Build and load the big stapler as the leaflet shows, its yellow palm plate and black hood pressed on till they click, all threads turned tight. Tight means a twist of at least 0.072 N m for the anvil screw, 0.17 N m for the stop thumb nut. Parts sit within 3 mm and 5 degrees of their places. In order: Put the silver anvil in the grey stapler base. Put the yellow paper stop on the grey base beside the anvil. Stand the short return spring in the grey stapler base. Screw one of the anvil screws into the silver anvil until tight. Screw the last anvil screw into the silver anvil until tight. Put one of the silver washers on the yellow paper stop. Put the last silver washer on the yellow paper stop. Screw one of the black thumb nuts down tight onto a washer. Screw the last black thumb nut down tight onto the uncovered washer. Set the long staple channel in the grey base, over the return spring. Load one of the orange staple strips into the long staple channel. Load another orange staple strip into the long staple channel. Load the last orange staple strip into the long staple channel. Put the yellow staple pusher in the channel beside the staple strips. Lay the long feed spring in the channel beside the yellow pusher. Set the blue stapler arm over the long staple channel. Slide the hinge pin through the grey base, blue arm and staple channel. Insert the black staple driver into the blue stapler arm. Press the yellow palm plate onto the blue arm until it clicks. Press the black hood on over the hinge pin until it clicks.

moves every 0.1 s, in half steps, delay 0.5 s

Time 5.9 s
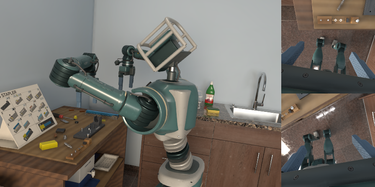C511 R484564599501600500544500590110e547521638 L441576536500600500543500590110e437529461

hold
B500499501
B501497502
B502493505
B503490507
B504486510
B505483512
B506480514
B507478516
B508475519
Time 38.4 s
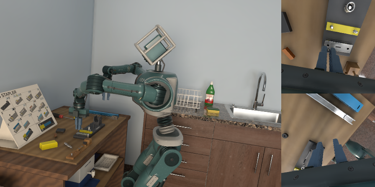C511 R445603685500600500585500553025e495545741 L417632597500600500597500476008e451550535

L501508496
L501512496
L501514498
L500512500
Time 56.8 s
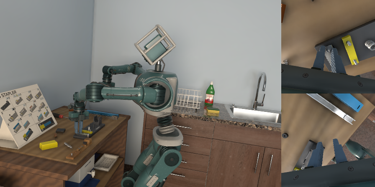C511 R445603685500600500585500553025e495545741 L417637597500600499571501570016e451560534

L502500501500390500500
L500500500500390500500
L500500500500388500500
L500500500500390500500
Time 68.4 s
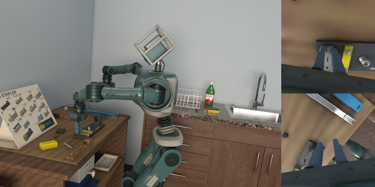C511 R445603685500600500585500553025e495546741 L417637597500600499531501595015e451560534

hold
L500500500500544500500
L500500500500588500500e501498498
L500500500500602500500
L500500500500596500500
L500500500500560500500
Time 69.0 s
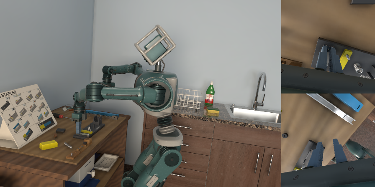C511 R445603685500600500585500553025e495546741 L417637597500600499514501599007e451560534

L500500500500522500510
L500500500500504500509
hold
hold
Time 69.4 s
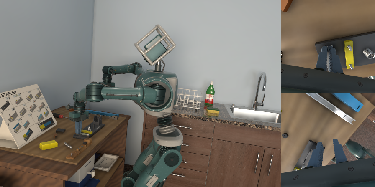C511 R445603685500600500585500553025e495546741 L417637597499600499568501573008e451560534

hold
hold
L501490498
L501480491500494500500
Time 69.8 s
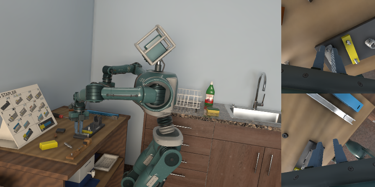C511 R445603685500600500585500553025e495546741 L417637597499600499580501560017e451560534

L505472469500478500500
L508472444500460500500
L511480419500440500500e528476434
L514490399500424500500
L516494388501418498500
L516496386501416498503
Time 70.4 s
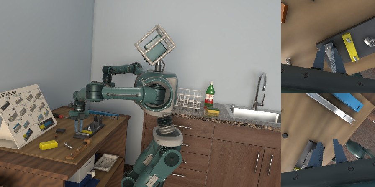C511 R445603685500600500585500553025e495546741 L417634595499600499577501563017e451559533

L515496387498416499500
L515498387498416499500
L515498387500416500500
L516500388500418500500e571496440
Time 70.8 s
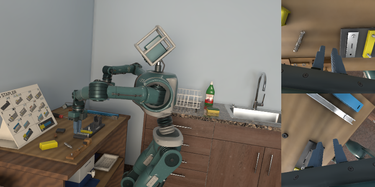C511 R445604685501600500585500553025e495546741 L420630576499600499539501592017e458554518

L514506402498426499500
L513512418498438499500
L508516444500460500500
L503514468500478500500
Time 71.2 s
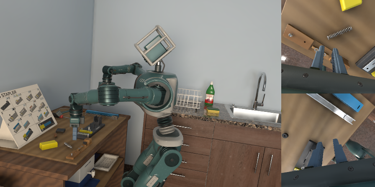C511 R445603685500600500585500553025e495546741 L424630551500600500476500597020e471554500

L501508488497490500500
hold
hold
L500500500
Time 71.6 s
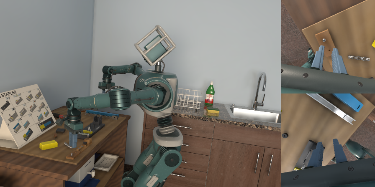C511 R445603685500600500585500553025e495546741 L427631531500600500431500572020e485555490

hold
L498506499
L498514499
L500524500502500501500
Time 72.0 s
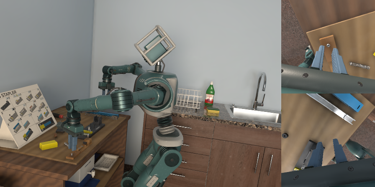C511 R445603685500600500585500553025e495546741 L428633529499600499426501567020e487556488

L500528500
L498522499
L498514499
L500506500
hold
